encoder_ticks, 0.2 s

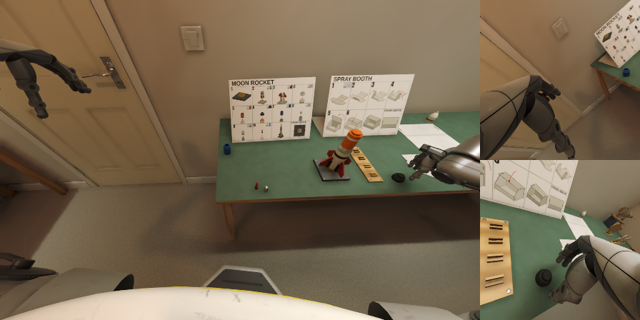R joints 20 89 -42 100 47 -50 74, 576 -653 73, -1 0 -100, 81 -59 -1, 56, tips 13 15 134, 26 87 136, 7 87 135, -11 44 71. L joints 9 85 31 128 87 -95 38, 470 480 383, 0 0 -100, -100 0 0, 104, tips 9 10 133, 25 -112 135, 7 -113 135, -11 -113 131. Torso joints 634. Base. Camera 131 6 590, 65 6 -76, 9 -100 0
2280,3059,1566,3184,2587,1475,2890,56,13,15,134,26,87,136,7,87,135,-11,44,71,2149,3020,2399,3502,3039,967,2476,104,9,10,133,25,-112,135,7,-113,135,-11,-113,131,634,0,0,2048

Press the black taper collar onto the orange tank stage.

2272,3040,1566,3173,2560,1469,2904,56,13,15,134,26,87,136,7,87,135,-11,44,71,2146,3018,2399,3503,3036,967,2476,104,9,10,133,25,-112,135,7,-113,135,-11,-113,131,636,0,0,2048
